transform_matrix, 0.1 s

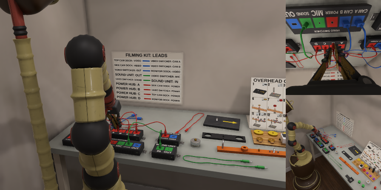R 442 170 923, 49 8 -87, -13 99 1, 11. Base. Camera -564 -446 1489, 86 40 -33, 41 -91 -4
matrix: -0.863 -0.135 0.488 0.442 -0.111 0.991 0.077 0.170 -0.494 0.012 -0.870 0.923; gripper: 0.011
base: 0.000 0.000 0.000

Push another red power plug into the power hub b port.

matrix: -0.857 -0.136 0.496 0.475 -0.114 0.991 0.074 0.175 -0.502 0.006 -0.865 0.921; gripper: 0.001
